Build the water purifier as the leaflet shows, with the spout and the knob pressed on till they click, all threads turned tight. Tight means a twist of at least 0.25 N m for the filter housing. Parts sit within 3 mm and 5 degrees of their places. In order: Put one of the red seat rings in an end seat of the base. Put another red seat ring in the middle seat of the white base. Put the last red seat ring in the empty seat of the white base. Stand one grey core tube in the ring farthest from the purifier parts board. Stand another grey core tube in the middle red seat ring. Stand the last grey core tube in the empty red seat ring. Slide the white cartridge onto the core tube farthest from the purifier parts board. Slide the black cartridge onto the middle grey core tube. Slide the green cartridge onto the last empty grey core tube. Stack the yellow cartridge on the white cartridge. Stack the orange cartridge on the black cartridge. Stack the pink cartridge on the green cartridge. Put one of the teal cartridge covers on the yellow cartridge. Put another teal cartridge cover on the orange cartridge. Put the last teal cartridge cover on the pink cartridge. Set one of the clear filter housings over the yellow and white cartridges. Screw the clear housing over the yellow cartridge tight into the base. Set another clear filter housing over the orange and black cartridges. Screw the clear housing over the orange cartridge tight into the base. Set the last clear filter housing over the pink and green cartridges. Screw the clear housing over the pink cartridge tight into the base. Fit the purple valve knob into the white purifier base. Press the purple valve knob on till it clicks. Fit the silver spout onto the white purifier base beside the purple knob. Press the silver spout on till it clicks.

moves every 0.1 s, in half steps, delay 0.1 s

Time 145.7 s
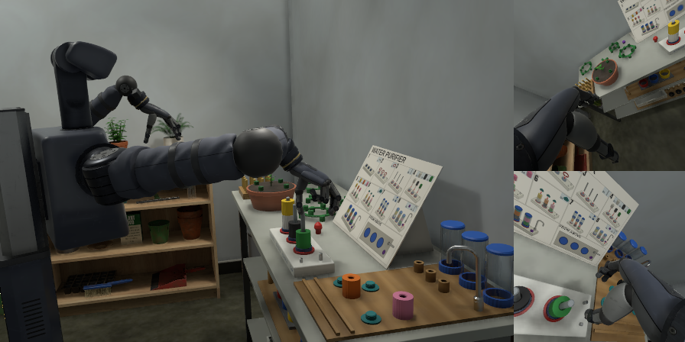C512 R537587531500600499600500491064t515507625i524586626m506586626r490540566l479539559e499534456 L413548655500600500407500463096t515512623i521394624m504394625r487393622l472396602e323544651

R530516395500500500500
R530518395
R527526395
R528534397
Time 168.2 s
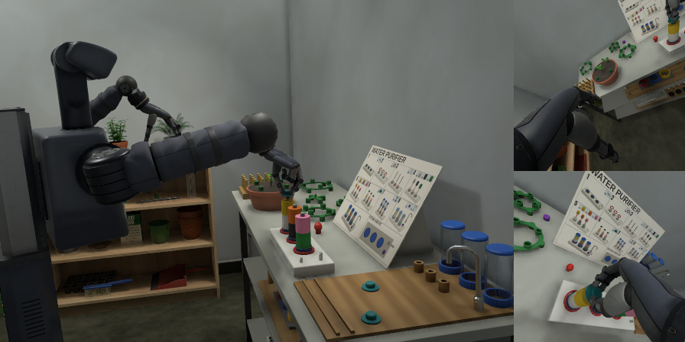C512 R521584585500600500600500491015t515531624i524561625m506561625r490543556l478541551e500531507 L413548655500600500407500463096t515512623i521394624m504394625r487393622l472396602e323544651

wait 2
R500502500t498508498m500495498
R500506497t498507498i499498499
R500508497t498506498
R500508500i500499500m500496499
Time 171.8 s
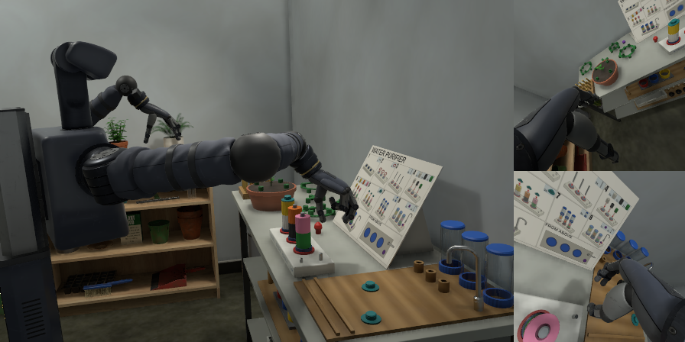C512 R548591525500600500600500491042t515518625i524575625m506575625r490540566l479539560e498536452 L413548655500600500407500463096t515512623i521394624m504394625r487393622l472396602e323544651

R542532403
R542540409
R539550414
R531562429
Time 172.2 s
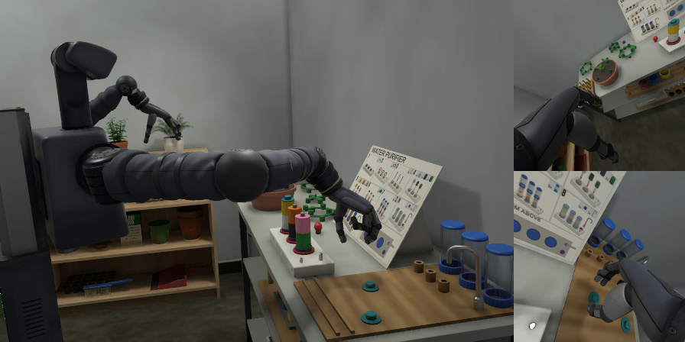C512 R557599506500600500600500491042t515518625i524575625m506575625r490540566l479539560e492541439 L413548655500600500407500463096t515512623i521394624m504394625r487393622l472396602e323544651

R526570445e487516479
R516568467e495508494
R507556483e503508503
R502532496e501508501
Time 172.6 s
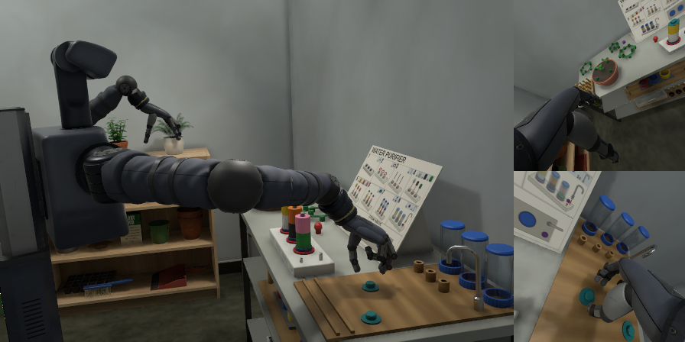C512 R562613495500600500600500491042t515518625i524575625m506575625r490540566l479539560e489544434 L413549655500600500407500463096t515512623i521394624m504394625r487393622l472396602e323544651

hold
R500500500
hold
hold
hold
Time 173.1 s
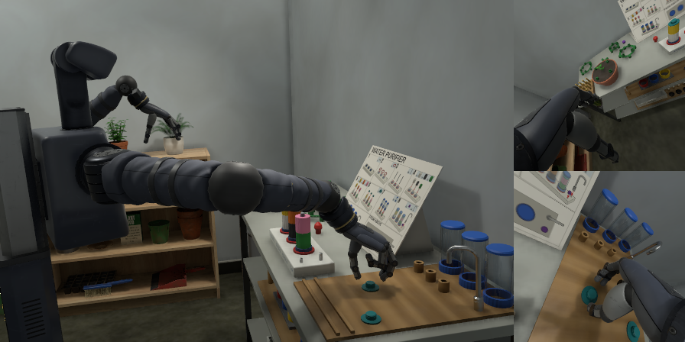C512 R562615495500600500600500491042t515518625i524575625m506575625r490540566l479539560e490545435 L413548655500600500407500463096t515512623i521394624m504394625r487393622l472396602e323544651

R500510500t500506500i500495500m500495500
R500520500
R500524500t500506500i500495500m500495500
R500520500t500505500i500495500m500495500
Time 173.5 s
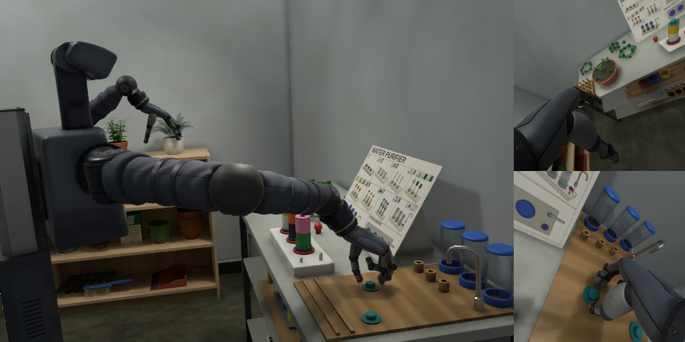C512 R562618495500600500600500491033t515523625i524571625m506571625r490540566l479539560e490546435 L413548655500600500407500463096t515512623i521394624m504394625r487393622l472396602e323544651

R500514500t500505500i500495500m500495500
R500508500t500505500i500495500m500495500
Rt500505500i500495500m500499500
Rt500506499i500495500
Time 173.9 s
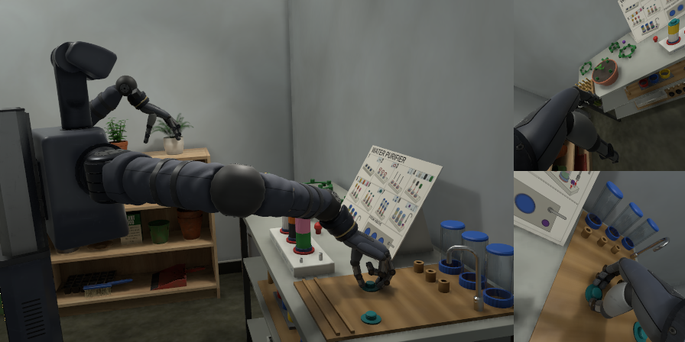C512 R562620495500600500600500490023t515528625i524565625m506567626r490540566l479539560e490547436 L412548655500600500407500463096t515512623i521394624m504394625r487393622l472396602e323544651

Rt500501499i500495500
Rt500503499i499499500m500498499
Rt501508498i499498499m500495498r500500499l500500499
Rt501513497i499496498m500494498r500500497l500500497
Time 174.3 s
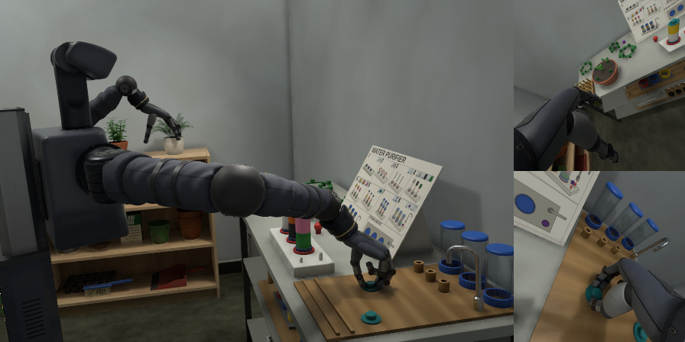C512 R562620495500600500600500491022t514528625i524563626m506567626r490540566l479539560e490547436 L413548655500600500407500463096t515512623i521394624m504394625r487393622l472396602e323544651

R499500499t502514496i499495498m500493497l501500497
R499494499m500493498r500500497
R497470503r500500497l501501497
R495446510
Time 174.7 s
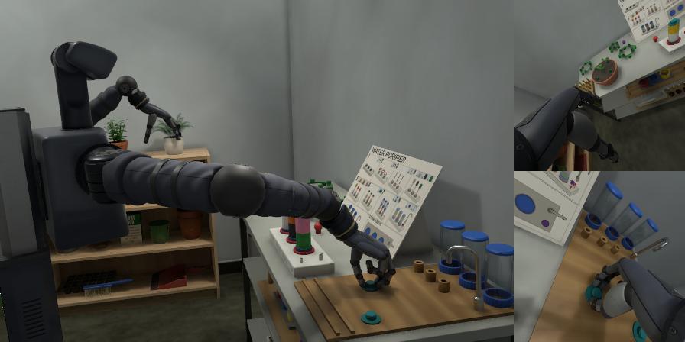C512 R562619495500600500600500491022t515528624i524563625m506567626r490540562l479539557e490547436 L413548655500600500407500463096t515512623i521394624m504394625r487393622l472396602e323544651

R486434526r500500497
R473436545r500500497l500500498
R462444569
R456452585r500501498l500500498e523476538
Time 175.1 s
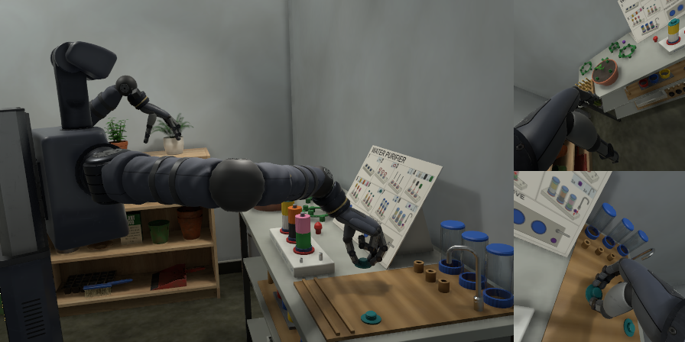C512 R559608500500600500600500491022t515528624i524564625m506567626r490540559l479540554e490544436 L413548655500600500407500463096t515512623i521394624m504394625r487393622l472396602e323544651

R452452591e527470548
R451452592
R450454591r499501499l500501499
R450456591
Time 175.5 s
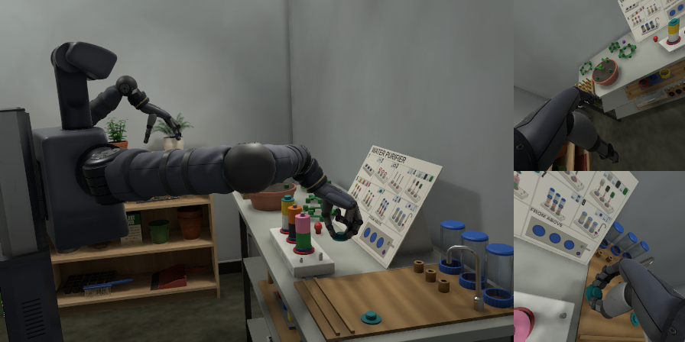C512 R548596521501600500600500490022t515528624i524564625m506567626r490541558l479540552e495539445 L413548655500600500407500463096t515512623i521394624m504394625r487393622l472396602e323544651

R451454592
R452454591r500501499l500501499e521468578
R451456592e517466582
R451458592e514472587
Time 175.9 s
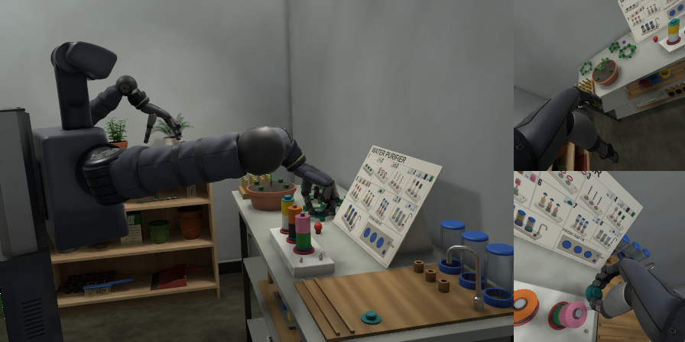C512 R537587541500600500600500490022t515528624i524564625m506567626r490542556l478542551e501534460 L413548655500600500407500463096t515512623i521394624m504394625r487393622l472396602e323544651

R449466593e509476588
R451480592e505480590
R461504573e503496572
R475526547e501506550
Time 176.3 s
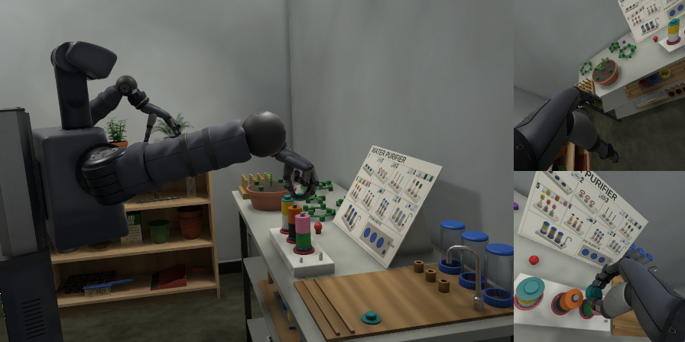C512 R527581560500600500600500491022t515529624i524564625m506567626r490542556l478542551e503528479 L413548655500600500407500463096t515512623i521394624m504394625r487393622l472396602e323544651

R489524521e502508523
R498510504
hold
R499500499
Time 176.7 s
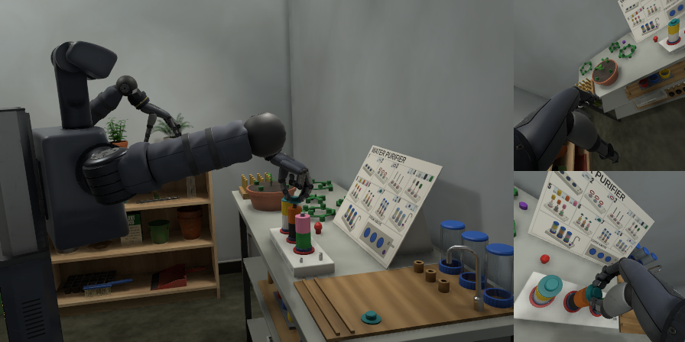C512 R524584564500600500600500490022t515529624i524564625m506567626r490542556l478542551e503529486 L413548655500600500407500463096t515512623i521394624m504394625r487393622l472396602e323544651

hold
hold
hold
R499498499
hold
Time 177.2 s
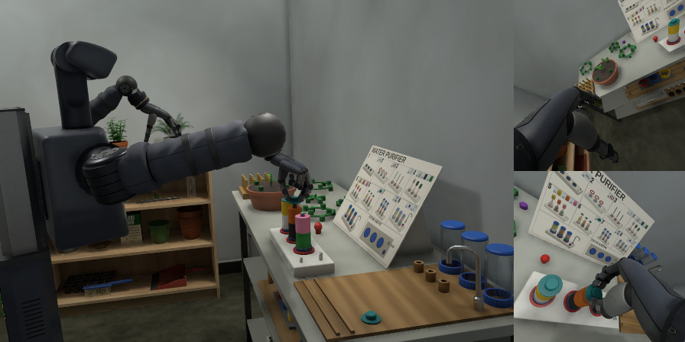C512 R524584564500600500600500491022t515529624i524564625m506567626r490542556l478542551e503529486 L413548655500600500407500463096t515512623i521394624m504394625r487393622l472396602e323544651

hold
hold
R501506501497500500500t501512497r500501500
R501510501t501511498i499495499m500494498
R501510501t501510498i499496499
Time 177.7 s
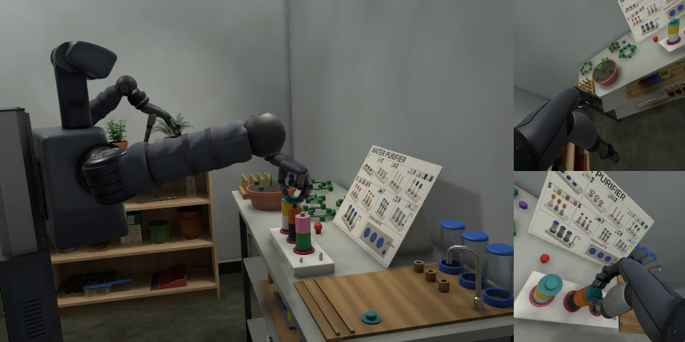C512 R524585564500600499600500490022t515528624i524564625m506567626r490543556l478542551e503529486 L413548655500600500407500463096t515512623i521394624m504394625r487393622l472396602e323544651

R500508500t501509498
R500510500m500495498l500500501
R500510500r500500501
R500510500t501508498i499497499l501499501
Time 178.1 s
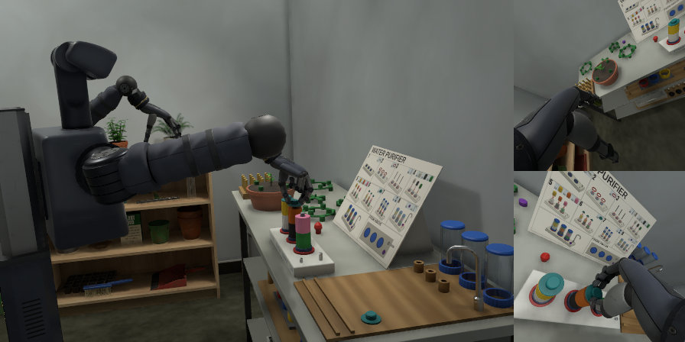C512 R524587564500600499600500491022t515528625i524563626m506567626r490543556l478542551e503531487 L413548655500600500407500463096t515512623i521394624m504394625r487393622l472396602e323544651

R500510500r500499501l501499501
R499508499r500499501
hold
Ri500497499l500500501
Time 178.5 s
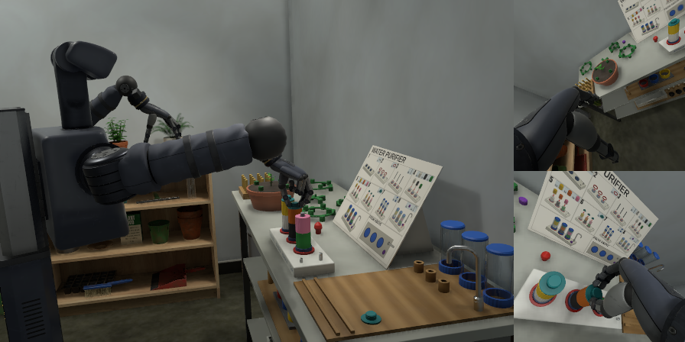C512 R524589564500600499600500491022t515528625i523564625m506567626r490542558l479541552e503532487 L413548655500600500407500463096t515512623i521394624m504394625r487393622l472396602e323544651

hold
Rt501508498r500500501
Rt501504499i500501500m500498499r500500502l500500501
R500498500500498500500t500496499i500507500m500504499r500498503l500500503
R500496500t500491500i500511500m500507500r500499506l501498505
R501494501500500500500t500489500m500507500
R500492500t500493500r500500504
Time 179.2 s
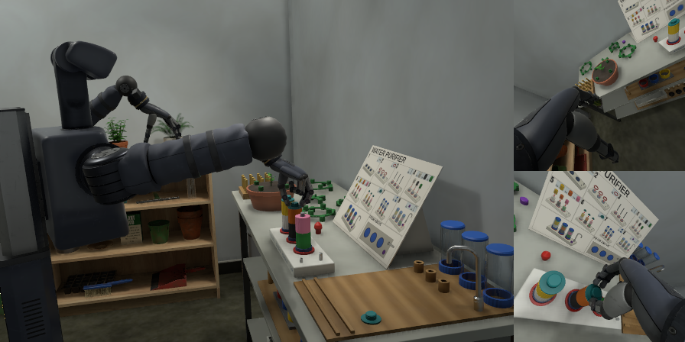C512 R524589564500600499600500491030t515525624i524569625m506570625r490540562l478540556e503531486 L413548655500600500407500463096t515512623i521394624m504394625r487393622l472396602e323544651

R500486497l500500502
R504472486
R509462471r500500501
R516474440
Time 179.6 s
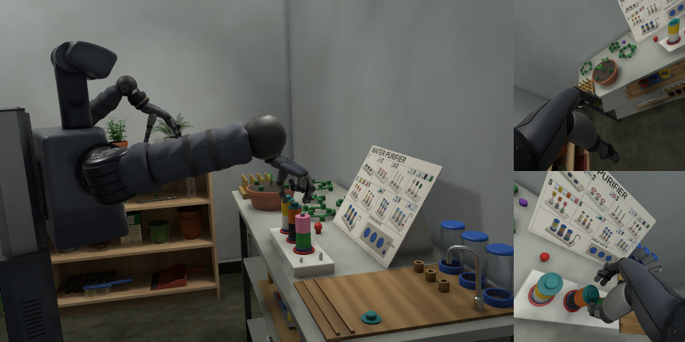C512 R525585563500600499600500491041t515519624i524575625m506575625r490540565l479539559e503530485 L413548655500600500407500463096t515512623i521394624m504394625r487393622l472396602e323544651

R523496415e493496415
R528516402
R528528400
R527534401
